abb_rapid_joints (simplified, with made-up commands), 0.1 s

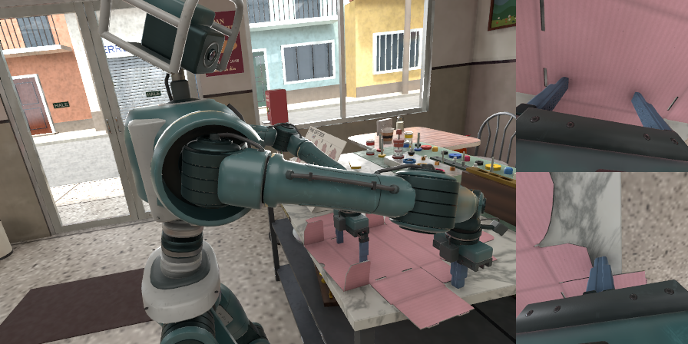R joints 78 25 -104 57 -90 66 -148, 579 -203 12, 3 1 -100, 3 -100 -1, 0. L joints 76 15 -105 87 -103 72 -102, 429 18 15, 0 0 -100, 3 -100 0, 110. Torso joints 444. Base. Camera 14 -673 530, 22 93 -30, 96 -26 -11
T_ROB_R: MoveAbsJ [77.6,24.8,-104.0,57.0,-89.8,66.0,-147.8], v10, fine, tool0;
T_ROB_R: g_MoveTo 0.0;
T_ROB_L: MoveAbsJ [76.1,14.6,-104.7,87.1,-103.3,71.6,-102.1], v10, fine, tool0;
T_ROB_L: g_MoveTo 109.7;
Set_torso [443.7];
Set_base [0.0,0.0,0.0];

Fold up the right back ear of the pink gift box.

T_ROB_R: MoveAbsJ [77.5,23.3,-103.7,55.8,-89.3,66.5,-147.7], v100, fine, tool0;
T_ROB_R: g_MoveTo 0.2;
T_ROB_L: MoveAbsJ [75.0,14.2,-105.5,85.7,-103.8,70.9,-102.7], v80, fine, tool0;
T_ROB_L: g_MoveTo 109.9;
Set_torso [442.4];
Set_base [0.1,0.1,0.0];
